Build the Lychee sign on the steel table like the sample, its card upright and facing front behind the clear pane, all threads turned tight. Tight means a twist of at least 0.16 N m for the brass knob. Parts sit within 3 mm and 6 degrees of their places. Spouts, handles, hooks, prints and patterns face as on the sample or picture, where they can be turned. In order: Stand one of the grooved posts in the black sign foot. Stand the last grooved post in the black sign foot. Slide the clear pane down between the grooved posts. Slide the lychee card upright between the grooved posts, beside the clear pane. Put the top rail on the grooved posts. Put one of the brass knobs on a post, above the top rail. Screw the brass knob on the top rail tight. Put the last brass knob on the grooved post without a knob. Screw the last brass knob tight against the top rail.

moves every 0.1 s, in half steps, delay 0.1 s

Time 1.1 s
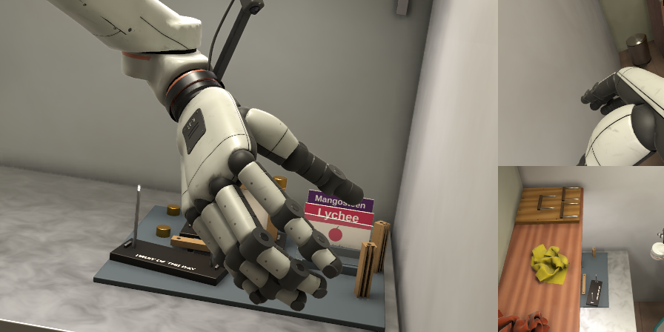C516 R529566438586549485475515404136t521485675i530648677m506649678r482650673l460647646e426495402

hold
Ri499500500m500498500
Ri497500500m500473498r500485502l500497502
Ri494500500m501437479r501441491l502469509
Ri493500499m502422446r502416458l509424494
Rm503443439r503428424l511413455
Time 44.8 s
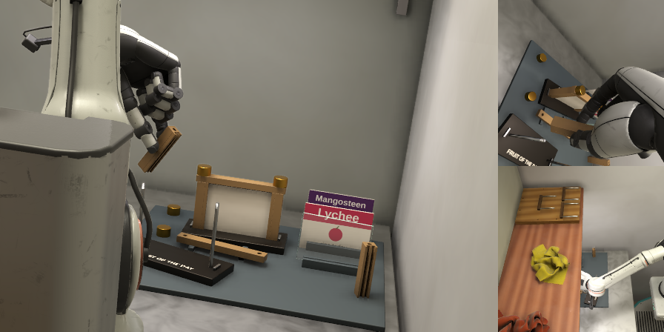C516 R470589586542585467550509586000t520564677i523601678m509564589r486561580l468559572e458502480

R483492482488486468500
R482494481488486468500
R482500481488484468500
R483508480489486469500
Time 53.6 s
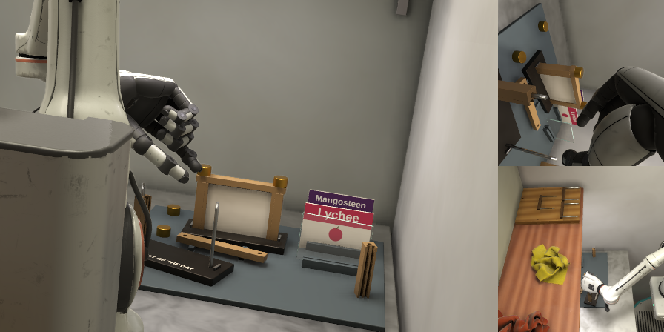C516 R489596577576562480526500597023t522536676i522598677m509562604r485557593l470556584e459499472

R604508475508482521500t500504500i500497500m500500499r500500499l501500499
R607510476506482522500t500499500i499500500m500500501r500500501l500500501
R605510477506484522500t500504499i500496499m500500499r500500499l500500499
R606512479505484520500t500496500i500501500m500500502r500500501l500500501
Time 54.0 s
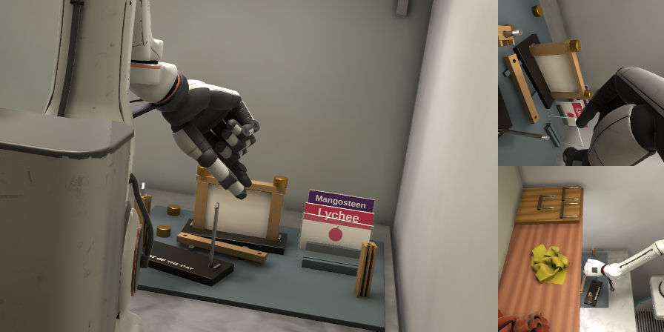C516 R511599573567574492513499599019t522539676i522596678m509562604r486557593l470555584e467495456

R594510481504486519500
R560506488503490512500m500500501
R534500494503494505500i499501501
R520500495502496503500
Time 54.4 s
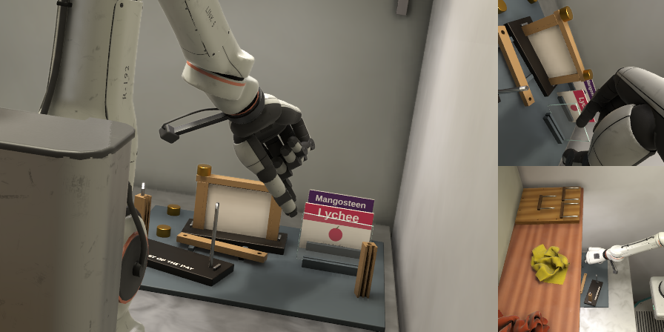C516 R529602569556583500503498600023t521536676i522597678m509562605r486557593l470555584e468495451

R520500495
R523500496499498503500
R520502495500496504500
R520502495500496504500
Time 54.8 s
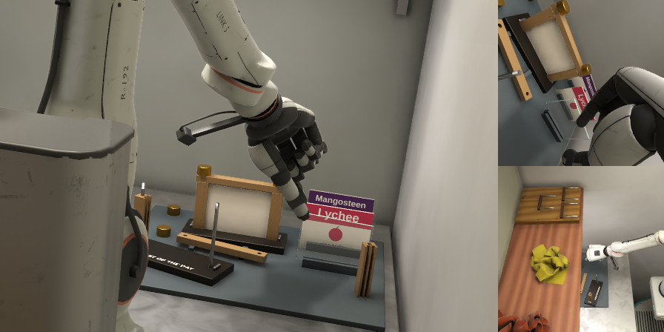C516 R534603569554584501501498600024t522535676i521599678m509562605r486557593l470555584e469495452

R522502494500498504500
R520500495500498504500
R520500495502496503500
R522500494502496503500
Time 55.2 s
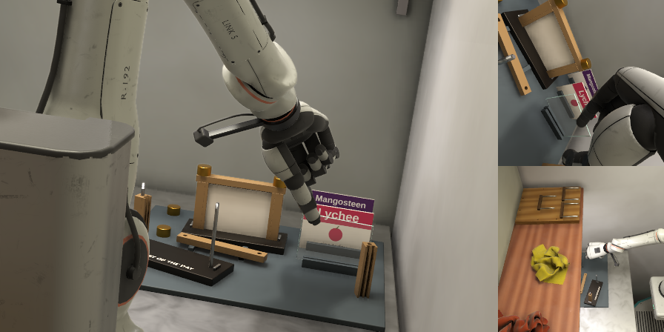C516 R538604568551586503499498600024t522535676i521599678m509562605r486557593l470555584e470495453

R522502494500498504500
R521502497499498503500
R520502495499498503500
R520500495500496504500
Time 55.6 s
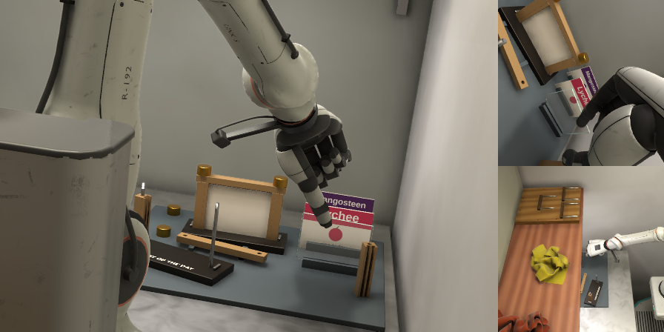C516 R542604567548588504497497600024t522535676i521599678m509562605r486557593l470555584e471495454

R519500496500496504500
R519502496
R519502496499496503500
R519502496500496504500
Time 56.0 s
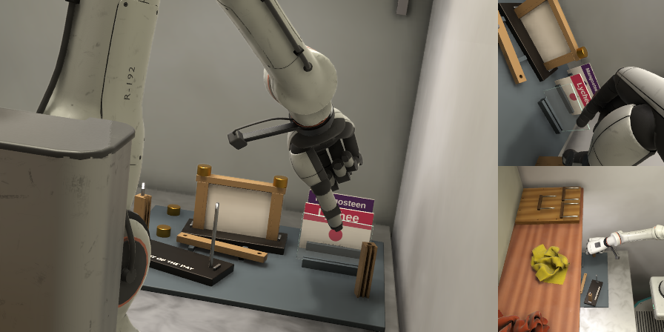C516 R546605567546589505494497600024t522535676i521599678m509562605r486557593l470555584e473495456

R519500496502498503500
R525502495500496504500
R548506490499492510500
R563508488501490513500
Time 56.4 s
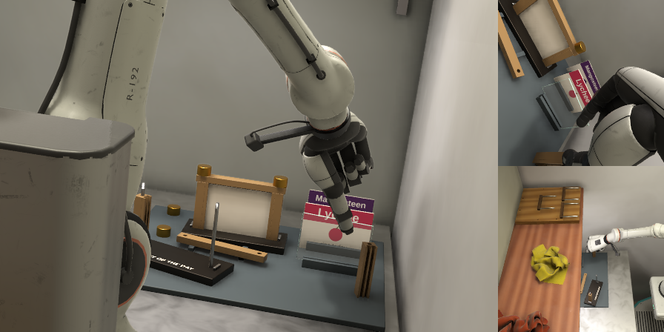C516 R551605566542590507491497600024t522535676i521599678m509562605r486557593l470555584e476496458

R552506490502492511500
R531502493501496506500
R514500496
hold
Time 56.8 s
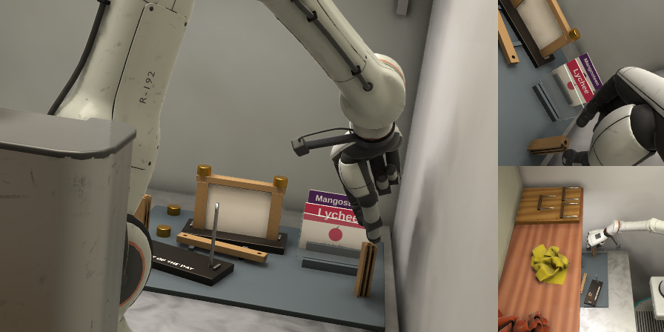C516 R561607564534593510486495599024t522535676i521599678m509562605r486557593l470555584e483498463

R499498498499500498500
hold
hold
hold
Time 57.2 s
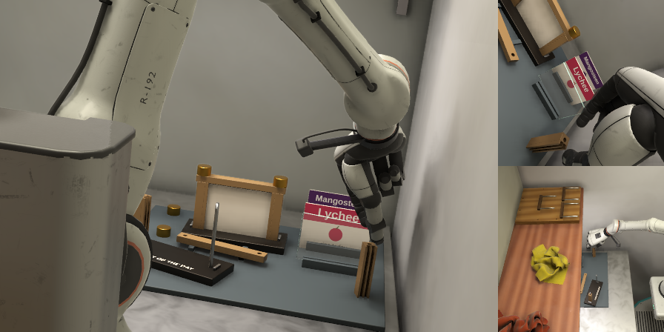C516 R562607564535593509486495599024t522535676i521599678m509562605r486557593l470555584e484498463

hold
R497498499
R496500500
hold
hold
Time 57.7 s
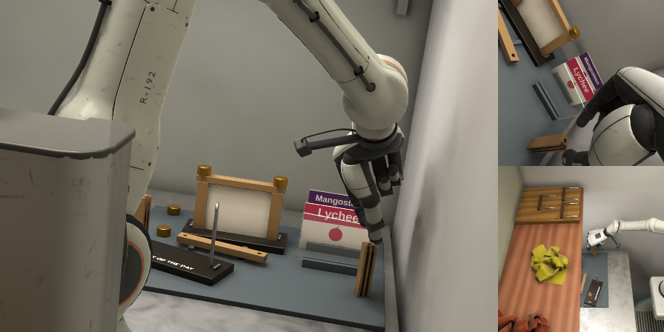C516 R561607564535593509486496599024t522535676i521599678m509562605r486557593l470555584e484498463

hold
R501508497
R501520497
R499534498
R499540498t500502500i500495499
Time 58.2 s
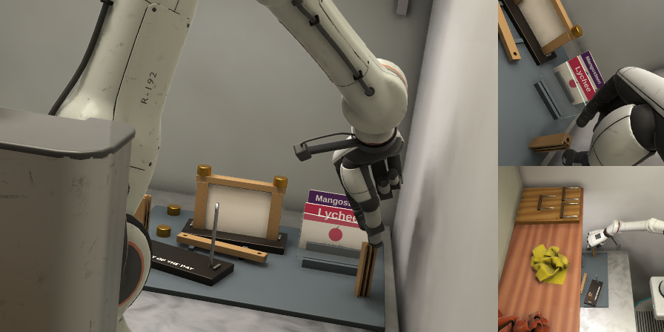C516 R562610564535593509486496599024t522535676i521599678m509562605r486557593l470555584e484498464

R499534498t500504500i500493499
R499522498500500500500i500494500
Rt500504500i500496500
Ri500496500
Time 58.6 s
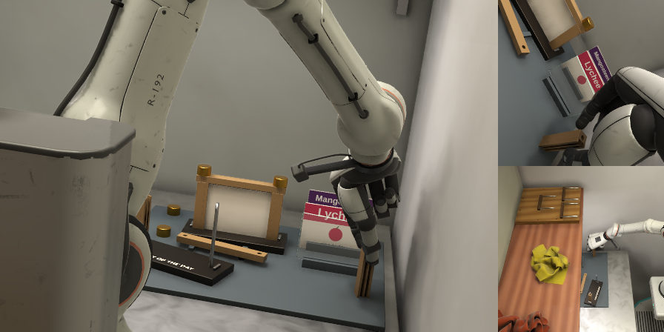C516 R562617564535593509486496599018t522538676i522593678m509562605r486557593l470555584e487499466

Rt499503500i500495500
Rt499503500i500495500
Rt499504500i500495500
Rt500503500i500495500
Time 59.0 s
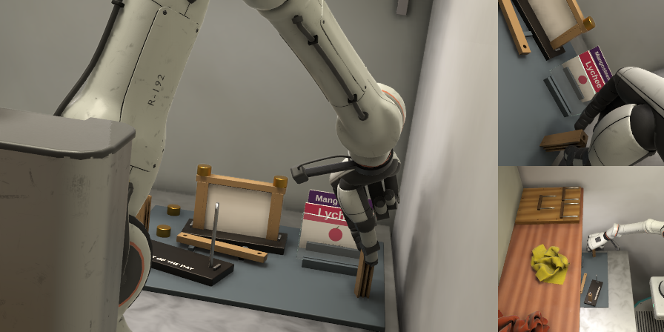C516 R562617564535593509486496599012t521542676i522588678m509562605r486557593l470555584e487499466

Rt500503500i500495500
Rt501504500i501495500
Rt500501500i500497499
R499492498t501505499i501495498m500500498r500500498l500500498
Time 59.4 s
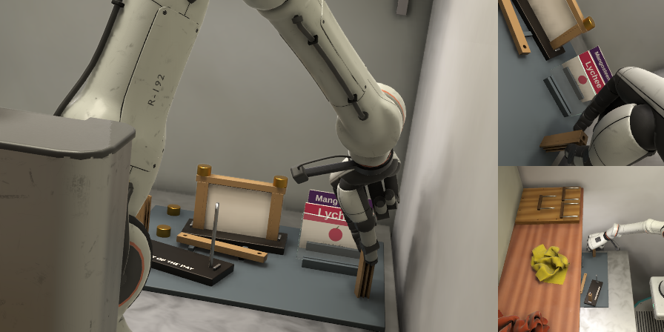C516 R562617564535593509486496599007t521544677i522584679m509562605r486557593l470555584e487499466

R497484499500502500500t501509498i501491497m500499495r500500496l501500496
R496480500500508500500t501510497r500500496l501501496
R493480500500514500500t501511497i501491497m500500495r500500496l501501496
R487478501500520500500t501511497i502490497m500500495r500500496l501501496
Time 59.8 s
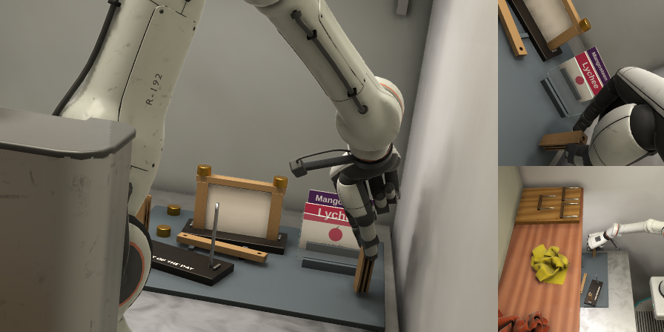C516 R561615564535593508488496599006t521545677i522582678m509561602r486557590l470556581e486499465

R480474502500524500500r500500496
R479478501500524500500m500500496r500501496l500501497
R482482501500520500500m500500496r499501496l500501497
R484484500500516500500
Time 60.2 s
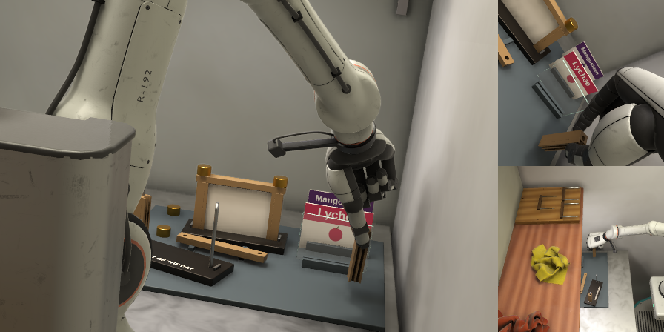C516 R558610564535594502505496600006t521545676i523582678m509561597r486557585l470557577e480497462

R484486500500516500500m500500496r499501497l500501497
R484488500500516500500
R484488500500514500500m500501497r500502498l500501498
R485486502500514500500
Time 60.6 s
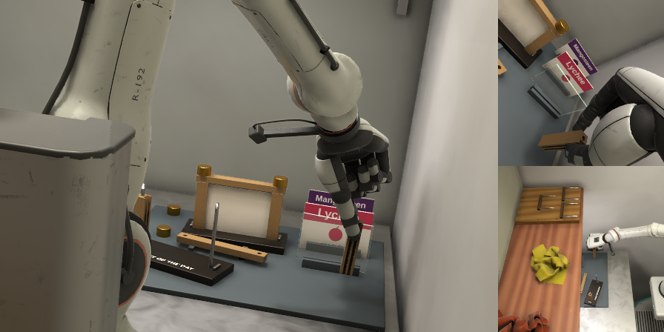C516 R555608564535594498518496598006t521545676i523582678m509562592r486558581l469558574e477496460

R485488502498516501500m500502498r500502498l500501499
R483486503500518500500
R480484502499520498500
R475480501499526498500
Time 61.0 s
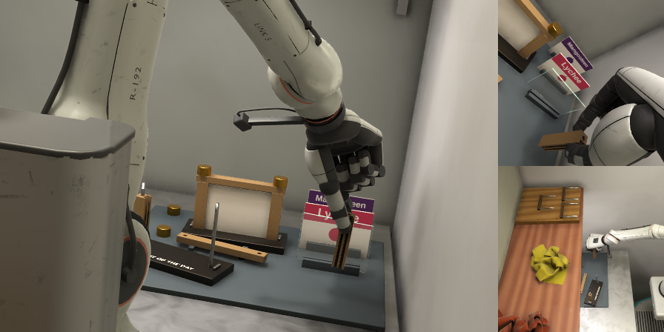C516 R551605565534594493529496596007t521545676i523582678m509564590r486560580l469560572e475496459

R472478503500530500500
R470478504500532500500
R466478506499536498500
R465476504499536498500
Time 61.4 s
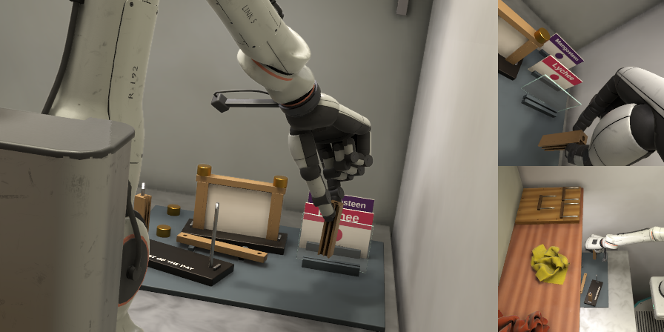C516 R545601565533594486549496587007t521545676i523582678m509564590r486560579l469560572e472496459

R465476504498536501500
R465478504498536501500
R464480505497536499500
R463480504498536501500
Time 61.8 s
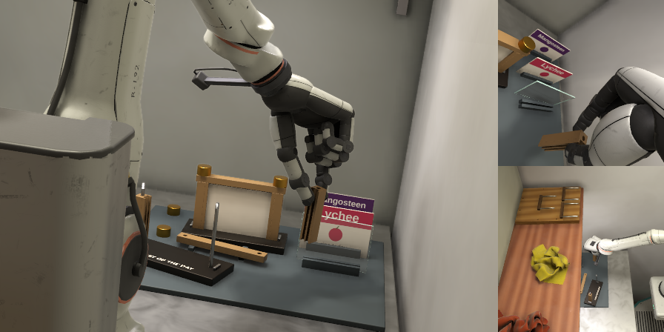C516 R538596566528593478571495570007t521545676i523582678m509564590r486560579l469560572e471496462

R463482504498536501500
R464480503498536501500
R464480503497536502500
R464480503497536502500
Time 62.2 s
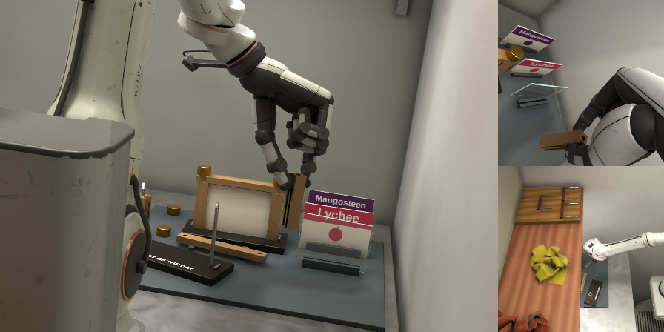C516 R529591567521593472587495548007t521545676i523582678m509564590r486560579l469560572e471498469

R464482503497536502500
R464482503497536502500
R463484501497534502500
R463484501497536502500
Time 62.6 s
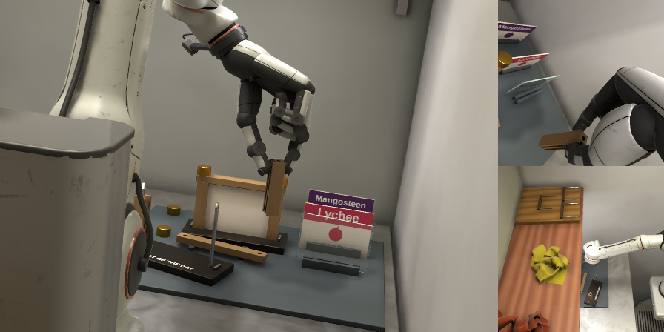C516 R521587568513593467597495522007t521545676i523582678m509564590r486560579l469560572e470500477

R465484500497536502500
R463484501498536504500
R463486501498534504500t502511497i501491497r499501500
R465486500497534502500
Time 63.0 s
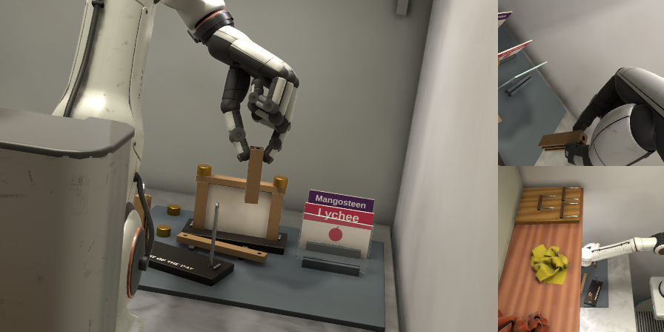C516 R513583568503594465600495495007t521545676i523582678m509564590r486560579l469560572e470504486

R465490500497532502500
R465494500498532504500
R469498500498530504500
R477506500498524504500
